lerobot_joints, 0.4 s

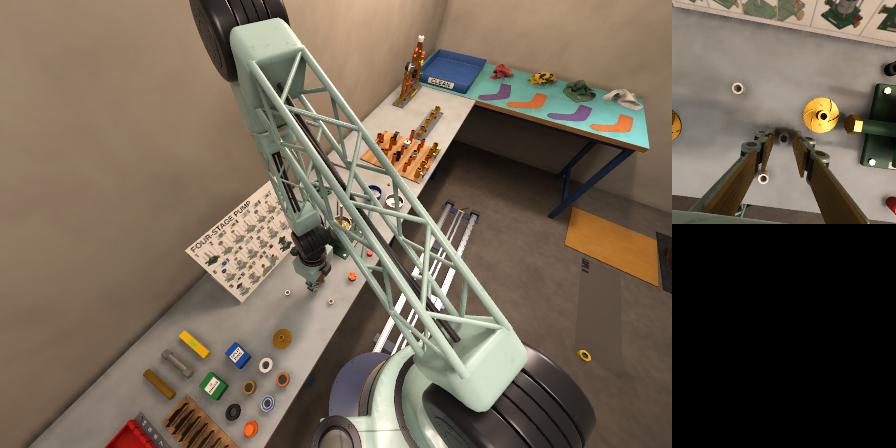R joints -34 63 137 0 -20 -21, 428 267 827, 0 0 -100, 82 -58 0, 37. Torso joints 343. Base. Head -2 55. Camera 52 207 1762, 58 -2 -82, -4 -100 0
{"j1.pos": -33.9, "j2.pos": 63.3, "j3.pos": 137.1, "j4.pos": 0.1, "j5.pos": -20.4, "j6.pos": -20.8, "grip.pos": 21, "t1.pos": 342.5, "forward.pos": 0.0, "left.pos": 0.0, "turn_left.pos": 0.0, "pan.pos": -2.2, "tilt.pos": 54.7}

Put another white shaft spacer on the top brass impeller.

{"j1.pos": -33.9, "j2.pos": 63.4, "j3.pos": 137.1, "j4.pos": 0.1, "j5.pos": -20.4, "j6.pos": -20.8, "grip.pos": 8, "t1.pos": 342.5, "forward.pos": 0.0, "left.pos": 0.0, "turn_left.pos": 0.0, "pan.pos": -2.1, "tilt.pos": 54.7}
